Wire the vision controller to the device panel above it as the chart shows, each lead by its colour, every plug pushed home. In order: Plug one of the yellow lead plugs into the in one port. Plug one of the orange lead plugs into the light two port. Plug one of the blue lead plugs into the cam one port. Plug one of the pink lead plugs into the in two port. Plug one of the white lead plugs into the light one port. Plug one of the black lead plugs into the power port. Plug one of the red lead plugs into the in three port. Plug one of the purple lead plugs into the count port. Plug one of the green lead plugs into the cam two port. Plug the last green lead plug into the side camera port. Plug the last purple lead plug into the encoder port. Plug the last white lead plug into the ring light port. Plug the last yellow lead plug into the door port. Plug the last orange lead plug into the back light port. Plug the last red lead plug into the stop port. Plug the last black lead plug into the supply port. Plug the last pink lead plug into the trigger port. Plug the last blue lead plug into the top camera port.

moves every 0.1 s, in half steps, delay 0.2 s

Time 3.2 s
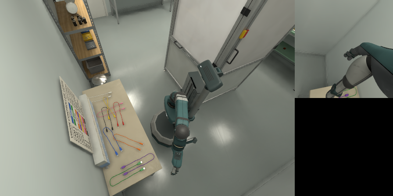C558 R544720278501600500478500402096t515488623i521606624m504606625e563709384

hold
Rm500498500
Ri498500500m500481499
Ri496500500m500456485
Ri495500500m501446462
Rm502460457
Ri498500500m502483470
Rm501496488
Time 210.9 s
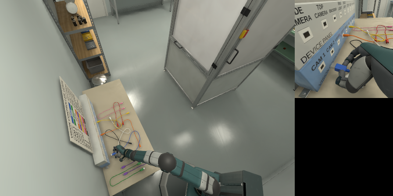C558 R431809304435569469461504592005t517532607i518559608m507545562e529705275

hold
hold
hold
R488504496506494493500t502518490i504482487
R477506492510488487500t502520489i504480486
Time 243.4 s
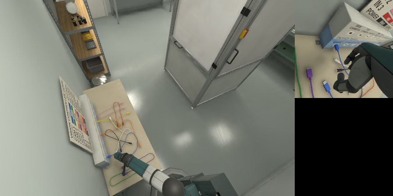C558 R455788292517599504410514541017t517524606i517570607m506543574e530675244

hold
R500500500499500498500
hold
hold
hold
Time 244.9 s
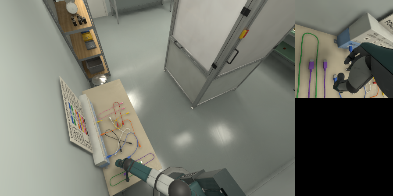C558 R460788279522597507405520524017t517524606i517570607m506543574e538676242

B469499541
B466499545
B464499550
R499500498 B461499554
R499500498 B459498559
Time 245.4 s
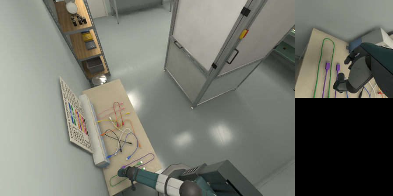C558 R467788264520597510402520507017t517524606i517570607m506543574e551676241

B457498563
B455498566
B453498569
B450497573
B449497576
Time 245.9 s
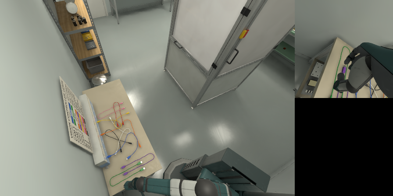C558 R481788247517597515403520483017t517524606i517570607m506543574e568676244

R502500499 B448497578
R499500498 B446496580
B445496583
B444496583
R499502498500500500500 B443495584
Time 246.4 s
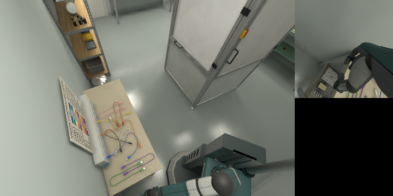C558 R504788230512597519413520456017t517524606i517570607m506543574e587676253

B442495586
B442495586
B441495586
B440495587
B441495587
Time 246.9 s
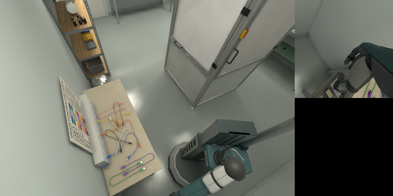C558 R533788220505597522431520430017t517524606i517570607m506543574e604676269

B442495586
B441495587
B441495585
B442495585
B443494584
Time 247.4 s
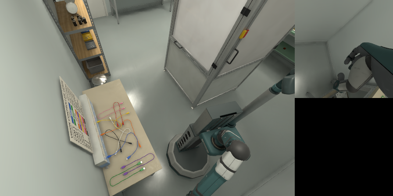C558 R564788220498597523458520412017t517524606i517570607m506543574e616676290

B445495582
B445495578
B446495577
B448495574
B449496571
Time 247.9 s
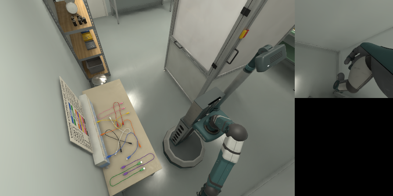C558 R592788229491597521488520403017t517524606i517570607m506543574e620676312

R500500500 B451496567
B453496565
B455497562
B457497558
R497500499 B460497555
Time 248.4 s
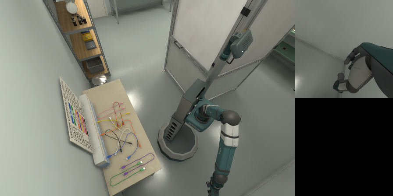C558 R613788245485597518514520403017t517524606i517570607m506543574e617676331

B462497552
B464498547
B467498542
B469499539
B472499535
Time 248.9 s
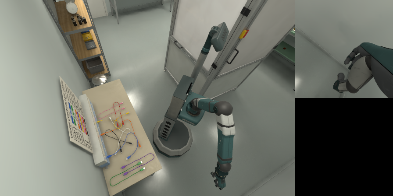C558 R626788260482597514535520408017t517524606i517570607m506543574e612676345

B475499532
B478499529
R500500500 B481499523
B484500520
B487500517
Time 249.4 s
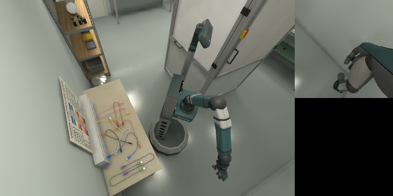C558 R632788271480597512547520414017t517524606i517570607m506543574e607676354

R499500498 B490500514
B493500511
B496500507
B499500503
B500500498
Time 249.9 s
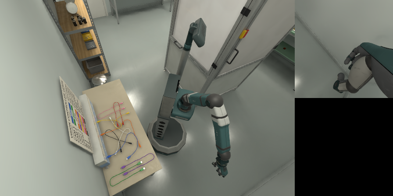C558 R633788274480597511550520416017t517524606i517570607m506543574e604676356

B500500493
B500500486
B500500479
R500500500 B500500473
B500500468
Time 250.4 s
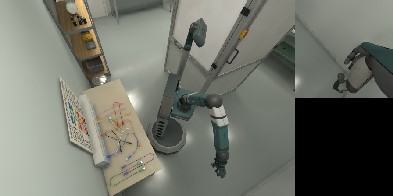C558 R627788272480597512547520414017t517524606i517570607m506543574e602676355

B500500463
B500500457
R498500501 B500500452
B500500447
B500500443
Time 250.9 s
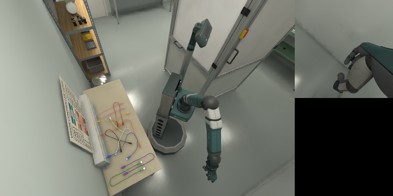C558 R607788266482597514533520408017t517524606i517570607m506543574e594676352

R499500498 B499500439
B499500435
B500500430
B500500427
R500500500 B500500425
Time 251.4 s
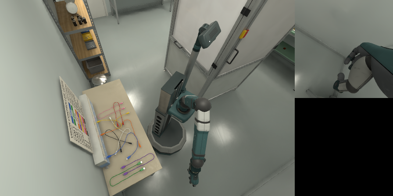C558 R573788262486597518511520403017t517524606i517570607m506543574e581676348

B499500422
B499500419
B499500417
B500500416
R500500500500502500500 B500500415
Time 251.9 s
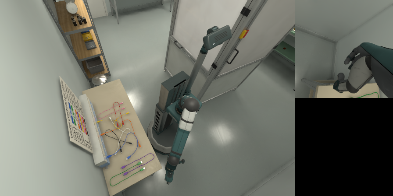C558 R531788269492597521482520404017t517524606i517570607m506543574e563676349

B500500414
B499500413
B499499413
B500499414
B500499414
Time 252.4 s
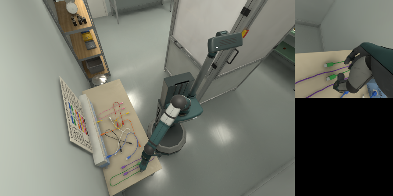C558 R489788289500597523452520415017t517524606i517570607m506543574e546676355

B499499415
B499499416
B500499418
B500499420
B499499424
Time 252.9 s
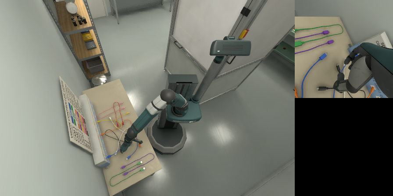C558 R457788322507597522427520434017t517524606i517570607m506543574e531676367

B499499426
B499499430
B499499434
B499499437
B500499441
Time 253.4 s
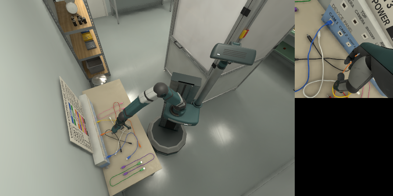C558 R439788356512597519412520456017t517524606i517570607m506543574e522676380

B500499445
B499499451
B499499456
R502498499 B499499460
B499499465
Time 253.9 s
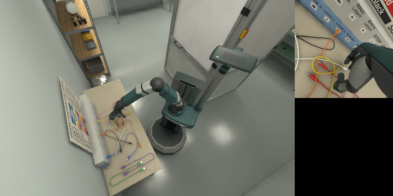C558 R432788384516597516405520474017t517524606i517570607m506543574e518676390

B500499471
B500499477
R499502498500498500500 B499499484
B499499489
B500499493
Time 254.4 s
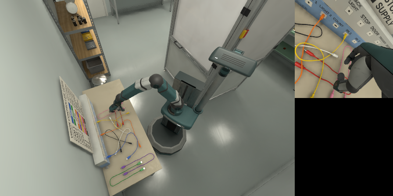C558 R430788398517597515403520483017t517524606i517570607m506543574e517676396

hold
hold
hold
R503500501501498497500 B500500500
R515500505504488490500
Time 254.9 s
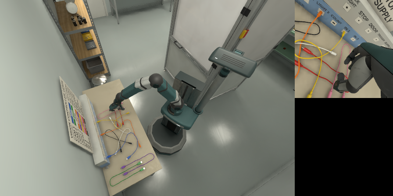C558 R430788400517597515403520484017t517524606i517570607m506543574e517676396

R532500509510476481500
R546502512513460469500
R553502515513448458500
R548502513511438452500
R540502508505430448500
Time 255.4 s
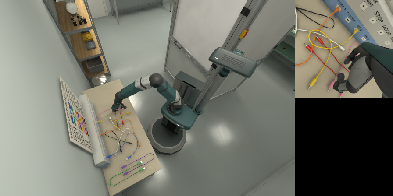C558 R440788403532590531418542462017t517524606i517570607m506543574e516676397

R529504503501428448500
R522504500494426448500
R519502499488428449500
R519502499482430449500
R517504500476432449500
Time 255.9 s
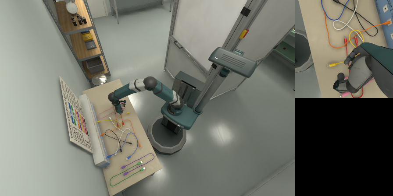C558 R448788405540573555483565426017t517524606i517570607m506543574e505686396

R514510499471434449500
R509530496466440451500
R501552493464444452500
R491578488463452457500
R485592484465458462500
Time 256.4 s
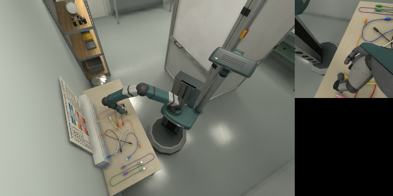C558 R451794405538573557553534422017t517524606i517570607m506543574e490705395

R486586486470468469500
R491564488478478478500
R495536493489488489500
R499512496497496497500
hold
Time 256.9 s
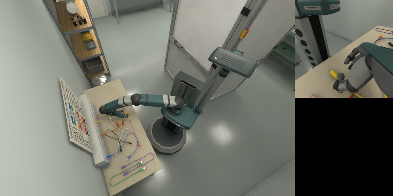C558 R448812402543575550576500435017t517524606i517570607m506543574e481733393

hold
R508508510499502498500t500502500i500499500
R515516522497502497500t500504499i500496499
R519522527496504495500t500503500i500497500
R519524525496504495500t500504499i501495499m500500499
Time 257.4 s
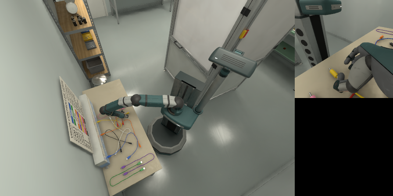C558 R450814404544576549576498435015t517526606i517568607m506543574e481734395

R510526515t500500501i500500501m500500501
R504526505t500502499i500496499m500500499
R500522500t500499501i499501501m500500501
R500516500i500501500
R500510500
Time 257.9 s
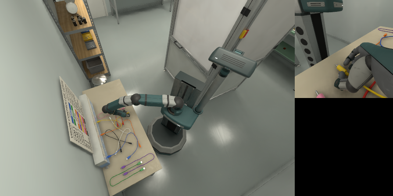C558 R452821407546575546574495433010t517529606i518565607m506543573e480738397

Ri500501500
hold
Rt499499500
Rt499504500i500495500
hold
Ri501495500
Ri501495500
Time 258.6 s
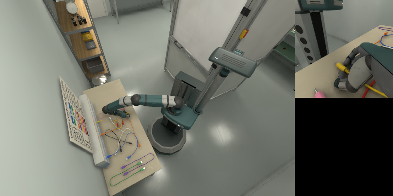C558 R452822407546575546574496433009t518530606i518564608m506543574e480739397

Rt500502500i501495500
Ri500495500
Rt500499500i500499499
Rt499501499i500498498m500500498
Rt500502499m500500497
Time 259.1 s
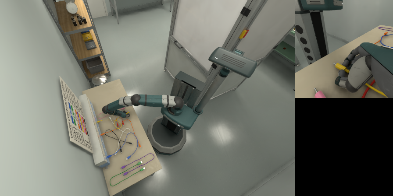C558 R452822407546575546574495433004t518532606i518558609m506543574e480739397

Rt499501499i500499499m500500497
Rt499501500i500498500m500500497
Rt500501500m500500497
Ri500497499m500500497
R502498499t500502499i501496498m500501498
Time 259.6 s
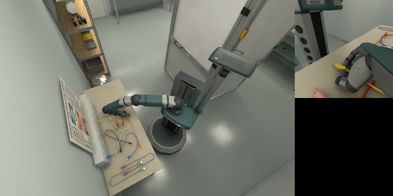C558 R452822407546575546574495433003t518533605i518558608m506543570e480739397

R505492502t500503499i501495498m500501498
R508482503m500500497
R514470507500502500500t500504499i501495498m500500497
R519462510m500500497
R525460514500504500500i501495497m500501498
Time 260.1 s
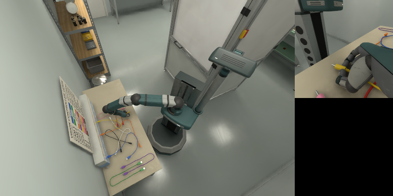C558 R453819408547576546574495433002t518534606i519557608m506544566e481733398

R533462517502506499500
R538466519503508501500m500501499
R542468520503510503500t501504498i501494497
R544470523505510502500
R544472523504510500500t501505498
